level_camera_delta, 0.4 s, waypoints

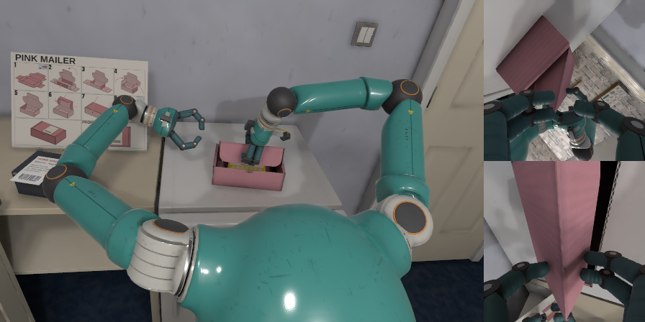R 70 512 831, -26 88 41, 0 42 -91, 38, tips 0 -27 129, 12 31 131, -12 26 130. L -67 493 869, 96 28 2, 19 -70 68, 21, tips 0 20 130, 12 -19 130, -12 -19 130. Base. Camera 627, 6 55 83, 99 -11 0

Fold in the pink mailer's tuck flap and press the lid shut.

R500518494519500500485t500501499i500499500m500499499 L501501500499501500501t500500500i500499500m500500500 B500500500
